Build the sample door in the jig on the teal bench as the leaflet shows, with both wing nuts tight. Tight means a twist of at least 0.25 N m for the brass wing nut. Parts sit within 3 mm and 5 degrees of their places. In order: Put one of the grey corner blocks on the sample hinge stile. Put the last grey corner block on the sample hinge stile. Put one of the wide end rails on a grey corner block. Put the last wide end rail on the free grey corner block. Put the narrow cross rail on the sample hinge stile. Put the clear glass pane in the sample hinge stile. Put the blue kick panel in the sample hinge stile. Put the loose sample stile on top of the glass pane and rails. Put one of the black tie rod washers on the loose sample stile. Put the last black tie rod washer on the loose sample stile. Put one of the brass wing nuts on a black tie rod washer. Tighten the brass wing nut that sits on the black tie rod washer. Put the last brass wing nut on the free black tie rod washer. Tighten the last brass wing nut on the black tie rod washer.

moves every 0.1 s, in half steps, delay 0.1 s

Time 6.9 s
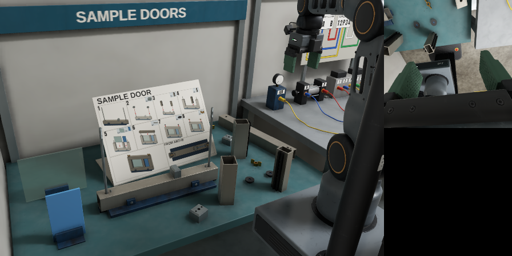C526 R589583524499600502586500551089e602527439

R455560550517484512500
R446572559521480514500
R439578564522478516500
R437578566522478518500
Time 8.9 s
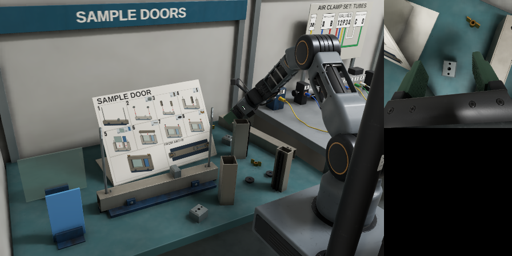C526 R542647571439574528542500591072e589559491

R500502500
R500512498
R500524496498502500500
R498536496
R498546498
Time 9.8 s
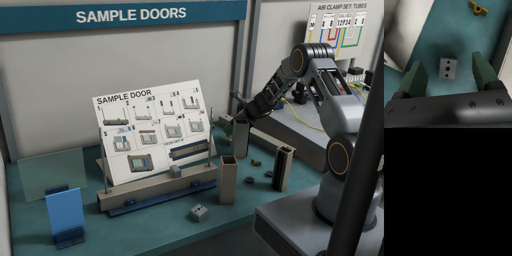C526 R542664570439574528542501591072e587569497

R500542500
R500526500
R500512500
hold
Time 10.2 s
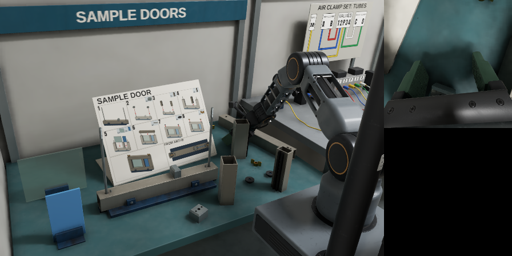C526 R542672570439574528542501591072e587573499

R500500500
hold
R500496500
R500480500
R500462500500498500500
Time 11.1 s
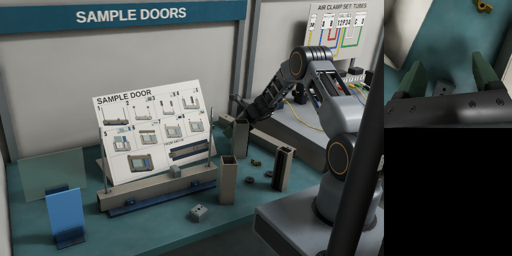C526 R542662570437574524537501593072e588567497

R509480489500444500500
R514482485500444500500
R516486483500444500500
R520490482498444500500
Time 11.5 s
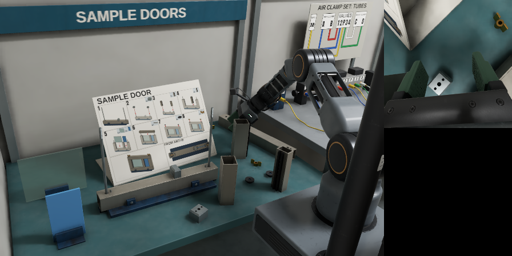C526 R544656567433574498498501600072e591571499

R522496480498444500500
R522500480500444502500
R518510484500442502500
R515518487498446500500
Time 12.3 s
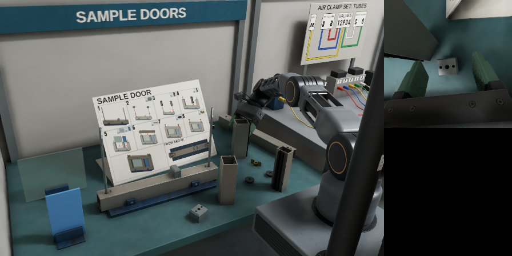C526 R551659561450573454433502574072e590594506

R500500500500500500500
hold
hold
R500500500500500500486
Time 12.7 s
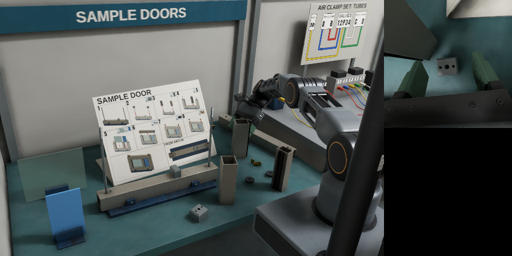C526 R551660561450573453433502574072e590594506

hold
hold
hold
hold
hold
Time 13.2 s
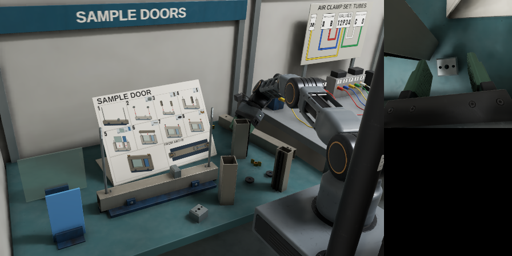C526 R551660561450573453433502574058e590594506

R500502500
R503514494
R503530488
R503542492
R500546498
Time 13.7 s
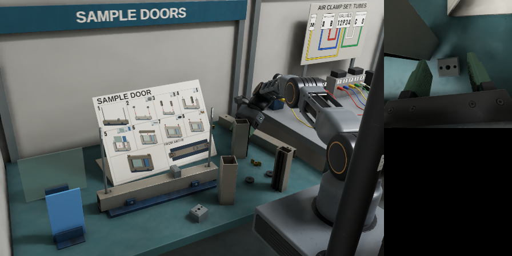C526 R551664560450573453433502574058e590595506

R500540500
R500530500
R500516500
hold
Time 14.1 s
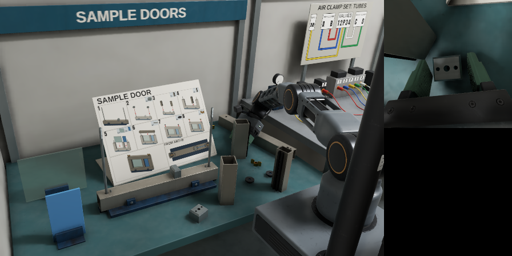C526 R551672560450573453433502574058e590600507

hold
R500500500500500500469
hold
hold
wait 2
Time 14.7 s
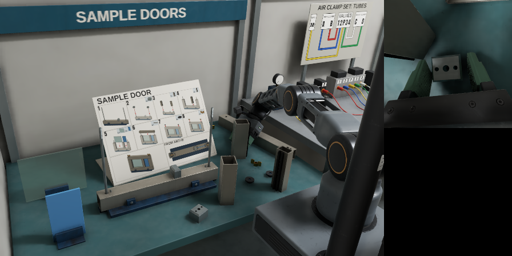C526 R551672560450573453433502574058e590601507

hold
hold
hold
R500496500
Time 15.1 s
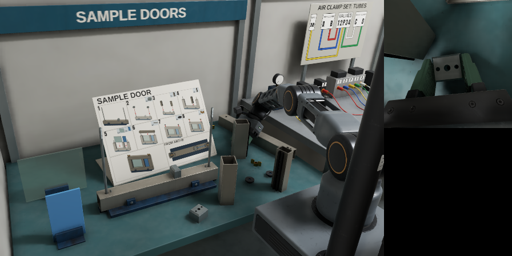C526 R551672560450573453433502574043e590601507

R500480500
R500458500500502500500
R500432500500504500500
R500412502500508500500
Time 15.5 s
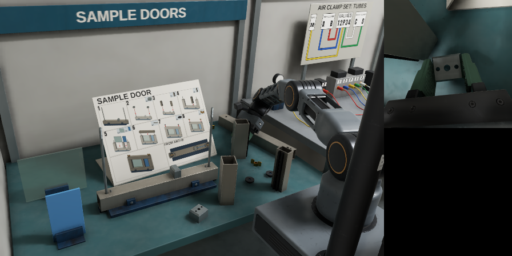C526 R551664560449573454434502575043e590593506

R496392502500518500500
R492382499500528500500
R482376496500532500500
R471380493500532500500
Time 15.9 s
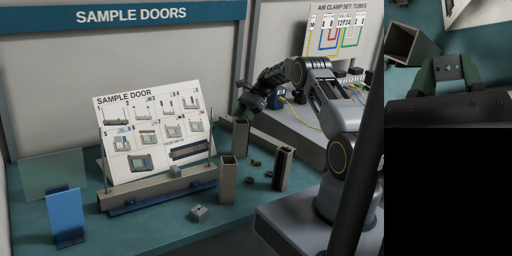C526 R550642560443574463447501585043e592577502

R453386489500532500500
R437394482500532500500
R420410474500530502500
R408424471500532502500
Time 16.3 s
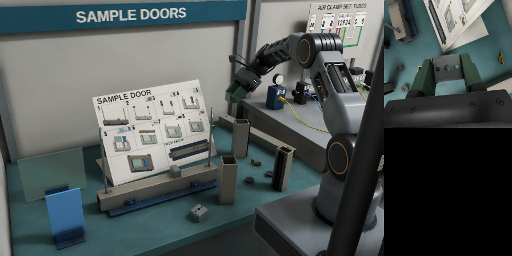C526 R538618557436574479469501595043e590558490

R397440468500532500500
R391454463500532500500
R387468461500532500500
R388476459500532500500
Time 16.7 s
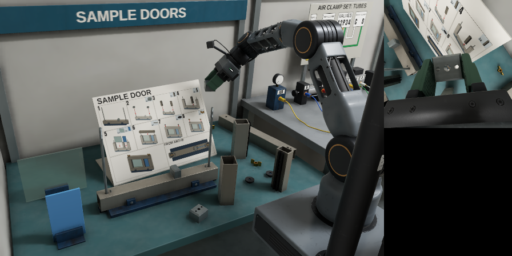C526 R515607549433574495493501600043e583547479

R388480455500532500500
R393482447500532500500
R397482440502532502500
R400482432502532500500
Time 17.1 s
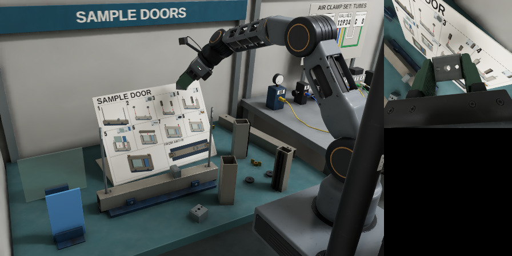C526 R491602539434574511518501598043e575544469

R405482424500532500500
R414480419500532500500
R422480412500532500500
R427480404500532502500
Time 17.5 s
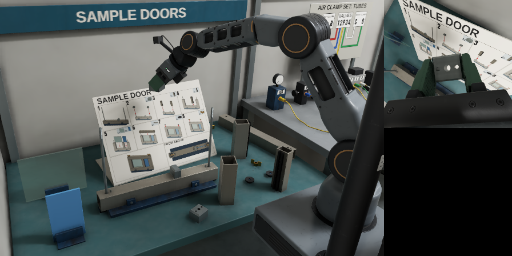C526 R471599522439574528541499591043e568542459

R434480399500532502500
R442480398500532500500
R448484394500534500500
R452486393500534502500
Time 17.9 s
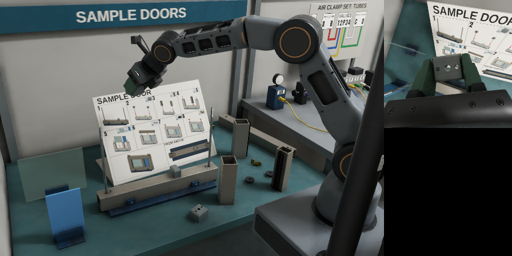C526 R457594499447574542561499579043e562541448

R453488391500534502500
R455494391500532500500
R458504397500530500500
R463512410500526502500
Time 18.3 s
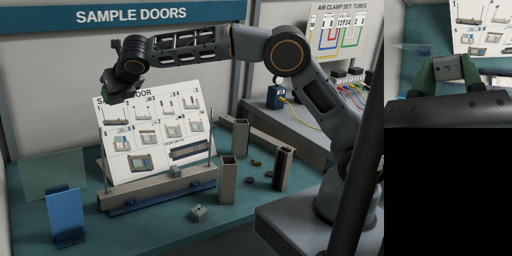C526 R447593475459573554579499562043e553546438

R471524429500522502500
R481536452500518500500
R490536477500512500500
R497530492
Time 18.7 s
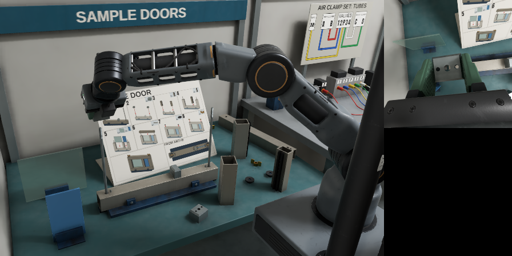C526 R441599461468573560588499548043e543555431

R500516500
hold
R500500500
R500500500500502500500
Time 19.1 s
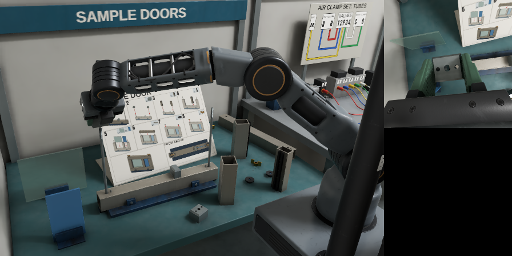C526 R441602461468573561588499548043e542557430

hold
hold
R502498500
R502502498
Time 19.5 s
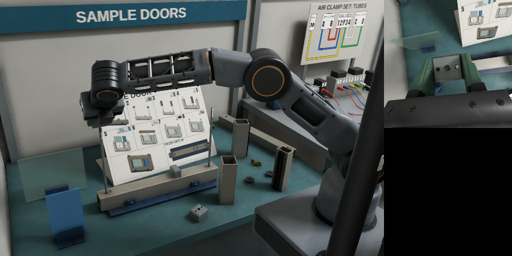C526 R441602461468573561588499547043e541557430

R504506496
R502510496
R502510498
R500510500
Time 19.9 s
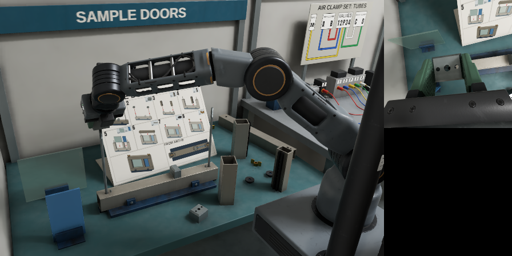C526 R442603460468573561588499547043e542557430

R500510500
R500510500
hold
hold
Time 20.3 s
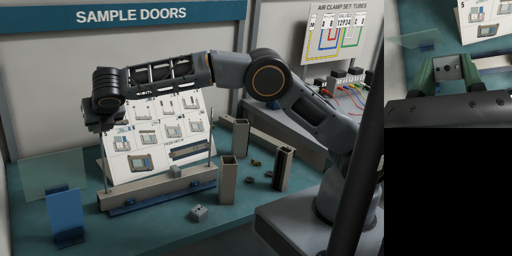C526 R442605460468573561588499547043e542557430

R502502500
R500520500
R500542500
R500566500
R500586500
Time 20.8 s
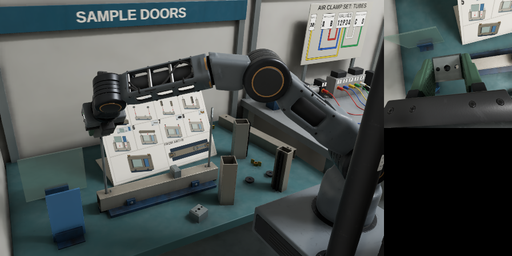C526 R442610460468573561588499547043e541558430

R500598502
R500602500
R502602500
R502598500
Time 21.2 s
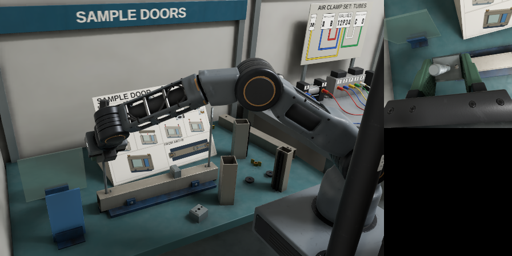C526 R442631460469573561588499547043e537564430

R500586502
R500570500
R500550500
R500536500
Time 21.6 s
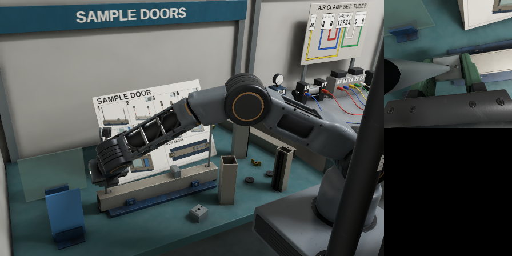C526 R442650460469573561588499547043e532572430

R500524500
R500518500
R500514500
R500512500
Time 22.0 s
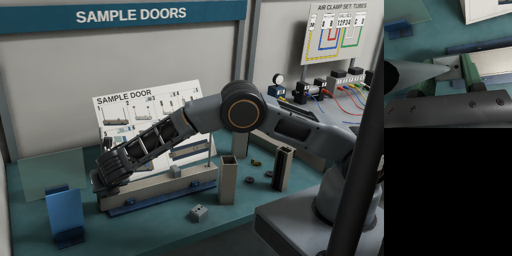C526 R442656460468573561588499547043e531576430

hold
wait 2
R502502500500500500515
hold
hold
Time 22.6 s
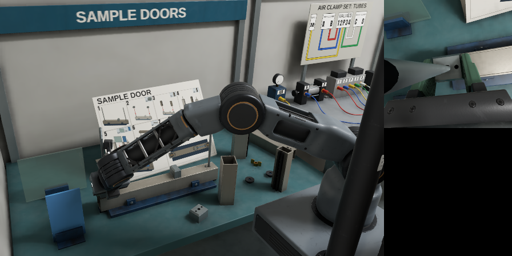C526 R442658460468573561588500547043e530577430

hold
hold
hold
hold
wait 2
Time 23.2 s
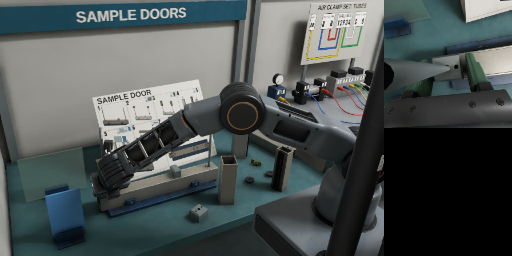C526 R442658460468573561588499547058e530577430

hold
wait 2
R503484494
R508466485
R515446475498510500500
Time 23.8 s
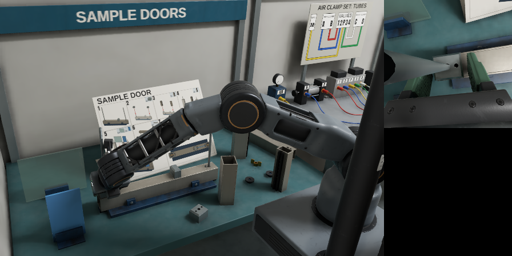C526 R443655459468573561588499547058e531574429

R525436474498524500500
R554450483500538500500
R587474493500548498500
R609498499500554498500
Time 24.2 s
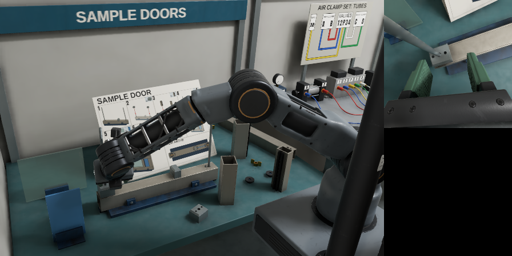C526 R451645455481573566596500528058e534568427

R619514500500556500500
R623524500500556500500
R623526498500554498500
R623526498500554498500
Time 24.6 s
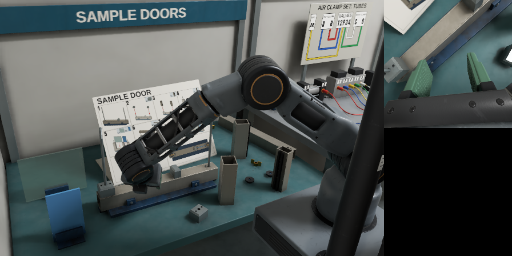C526 R477648455509573568599500487058e539560426

R619528498500554498500
R609528497500550498500
R595528497500546500500
R577530498500538500500
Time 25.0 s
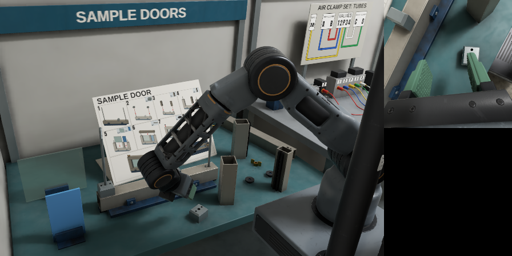C526 R504654454535573559586500448058e543555427

R557530498500530500500
R532528497500518498500
R512526499
R502516500
